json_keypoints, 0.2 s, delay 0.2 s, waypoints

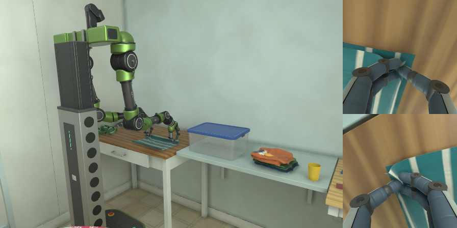R 577 -178 809, 18 0 -98, -96 22 -17, 0, tips 0 -6 142, 12 6 145, -12 6 144. L 578 104 808, 18 0 -98, 98 13 18, 0, tips 0 6 142, 12 -6 144, -12 -7 144. Base. Camera -864 -1376 1400, 75 64 -20, 65 -76 -2
{"right": {"points": [555.9, -177.2, 926.7, 586.9, -179.8, 810.3, 567.7, -175.5, 806.8], "thumb": [0.0, -5.8, 141.8], "index": [11.5, 6.5, 144.6], "middle": [-11.5, 6.4, 144.1]}, "left": {"points": [556.3, 105.0, 926.2, 587.4, 105.7, 809.9, 567.9, 103.1, 806.3], "thumb": [0.0, 5.9, 142.3], "index": [11.5, -6.4, 144.3], "middle": [-11.5, -6.7, 144.4]}, "base": [0.0, 0.0, 0.000]}

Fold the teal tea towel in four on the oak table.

{"right": {"points": [525.6, -176.6, 924.2, 583.4, -179.6, 818.6, 565.6, -175.3, 810.6], "thumb": [0.0, 11.0, 132.0], "index": [11.5, -9.0, 136.7], "middle": [-11.5, -7.4, 137.3]}, "left": {"points": [526.0, 105.6, 923.7, 583.9, 106.0, 818.1, 565.8, 103.4, 810.1], "thumb": [0.0, -11.9, 132.3], "index": [11.5, 8.2, 137.4], "middle": [-11.5, 8.1, 137.5]}, "base": [0.1, 0.5, 0.000]}
